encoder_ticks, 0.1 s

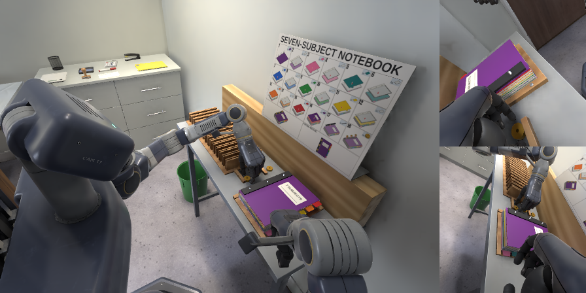R joints 52 84 -42 113 104 -99 1, 369 -147 115, 0 0 -100, 46 89 0, 19, tips 17 24 106, 17 70 108, 6 44 74, -10 41 66, -21 39 60. L joints 41 77 -58 79 101 -96 -51, 497 154 17, 0 0 -100, 0 100 0, 20, tips 15 -23 124, 15 -72 125, 6 -44 74, -10 -40 66, -22 -39 60. Torso joints 337. Base. Camera 133 -320 594, 37 71 -60, 88 -47 -1
2645,3005,1565,3328,3235,923,2056,19,17,24,106,17,70,108,6,44,74,-10,41,66,-21,39,60,2511,2930,1384,2944,3198,956,1467,20,15,-23,124,15,-72,125,6,-44,74,-10,-40,66,-22,-39,60,337,0,0,2048

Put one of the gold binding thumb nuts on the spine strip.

2645,3005,1565,3328,3235,923,2056,18,17,24,106,17,71,108,6,44,74,-10,41,66,-21,39,60,2512,2925,1382,2944,3194,959,1463,20,15,-23,124,15,-72,125,6,-44,74,-10,-40,66,-21,-39,60,337,0,0,2048
